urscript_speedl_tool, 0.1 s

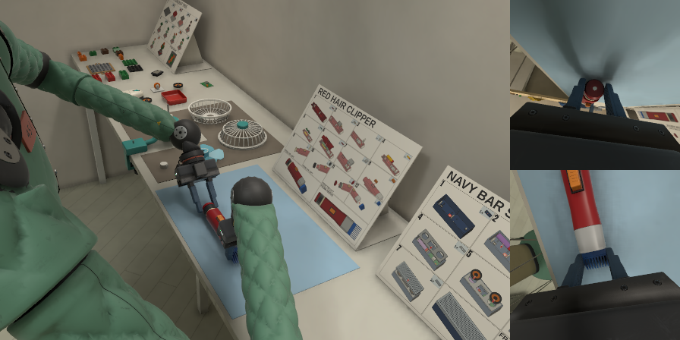R -20 764 833, -13 96 26, 89 0 46, 40. L -110 764 1009, 33 71 -62, 88 0 47, 34. Camera 785, 1 54 84, 100 -3 0

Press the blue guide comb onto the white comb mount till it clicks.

speedl(in_tool([0.042, 0.005, 0.014, 0.00, 0.00, 0.00]), a=5) # right
rq_move(184) # right
speedl(in_tool([-0.031, -0.001, 0.030, 0.00, 0.00, 0.00]), a=5) # left
rq_move(195) # left
